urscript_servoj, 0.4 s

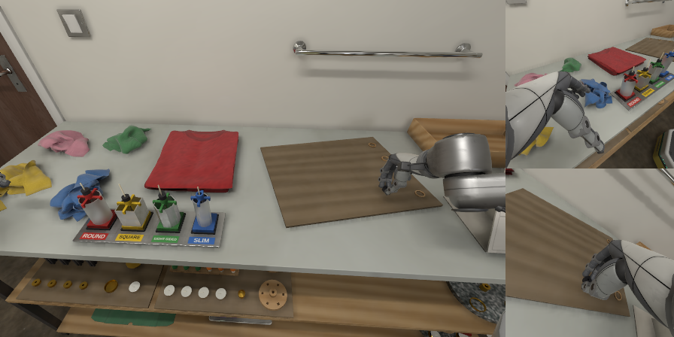R joints 79 110 -114 130 29 -38 95, 498 -513 68, 5 4 -100, 94 -35 3, 9, tips 17 38 134, 25 63 135, 6 63 135, -12 47 60. L joints 42 64 -7 70 103 -92 -14, 640 490 147, -26 -42 -87, -85 53 0, 104, tips 9 10 133, 25 -112 135, 7 -113 135, -11 -113 131. Torso joints 628. Base. Head -15 40. Camera 136 -22 537, 74 -20 -64, -26 -97 0
servoj([1.3748, 1.9207, -1.9931, 2.2719, 0.5015, -0.6639, 1.6521]) # right
rq_move(233) # right
set_thumb([0.017, 0.038, 0.134]) # right
set_index([0.025, 0.063, 0.135]) # right
set_middle([0.006, 0.063, 0.135]) # right
set_ring([-0.012, 0.047, 0.060]) # right
servoj([0.7312, 1.1143, -0.1270, 1.2218, 1.8029, -1.6141, -0.2511]) # left
rq_move(0) # left
set_thumb([0.009, 0.010, 0.133]) # left
set_index([0.025, -0.112, 0.135]) # left
set_middle([0.007, -0.113, 0.135]) # left
set_ring([-0.011, -0.113, 0.131]) # left
set_torso([0.628])
set_base([0.000, 0.000, 0.0000])
set_head([-0.2597, 0.6947])

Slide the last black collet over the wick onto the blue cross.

servoj([1.4765, 1.7536, -1.9539, 2.3881, 0.5612, -0.9165, 1.7684]) # right
rq_move(255) # right
set_thumb([0.017, 0.047, 0.131]) # right
set_index([0.024, 0.057, 0.133]) # right
set_middle([0.007, 0.059, 0.133]) # right
servoj([0.7291, 1.1141, -0.1262, 1.2219, 1.8032, -1.6131, -0.2524]) # left
set_torso([0.629])
set_base([0.000, 0.000, 0.0002])
